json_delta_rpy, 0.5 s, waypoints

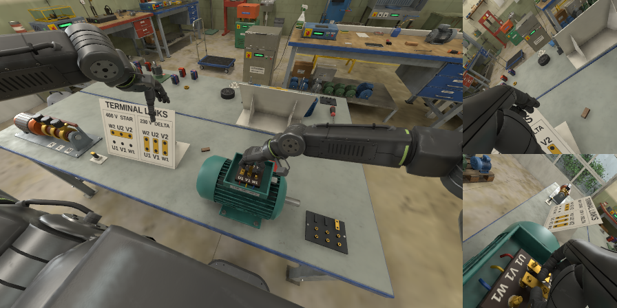R 436 65 223, -1 0 -100, 3 100 0, 4, tips 14 27 90, 15 49 92, 6 37 53, -9 36 47, -18 35 43. L 443 370 404, 0 0 -100, -98 -21 0, 81, tips 13 10 103, 18 -89 104, 3 -90 105, -11 -90 102, -24 -88 86. Base. Camera 126 27 678, 61 21 -77, 33 -94 0

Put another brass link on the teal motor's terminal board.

{"right": {"position": {"x": 0.3, "y": -0.1, "z": -4.2}, "rotation": {"roll": 0.0, "pitch": -0.1, "yaw": 0.0}, "grip": 0.00, "thumb": {"thumb_x": 2.0, "thumb_y": 7.0, "thumb_z": -2.0}, "index": {"index_x": 2.0, "index_y": -8.0, "index_z": -4.0}, "middle": {"middle_x": 0.0, "middle_y": 0.0, "middle_z": -0.1}, "ring": {"ring_x": -0.1, "ring_y": 0.2, "ring_z": -0.2}, "little": {"little_x": 0.3, "little_y": 0.0, "little_z": 0.0}}, "left": {"position": {"x": -0.2, "y": -0.2, "z": -0.3}}}
